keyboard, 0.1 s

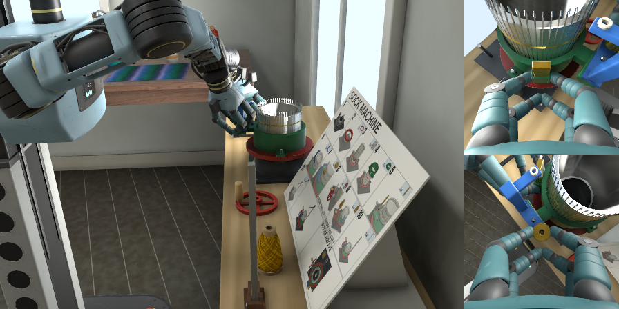R -5 425 1081, 25 91 33, 80 0 -60, 19, tips 18 -17 130, 19 18 130, -19 6 126, -19 -6 126. L 50 467 1190, 39 74 -55, -82 0 -58, 19, tips 19 17 130, 19 -19 130, -19 -4 125, -19 4 125. Base. Camera 1321, -2 42 91, 100 4 0

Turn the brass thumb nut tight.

R> a2 w3 e12 x15 thumb 0 -3 1 index 0 4 2 middle 0 4 2 ring 0 -4 2 L> x15
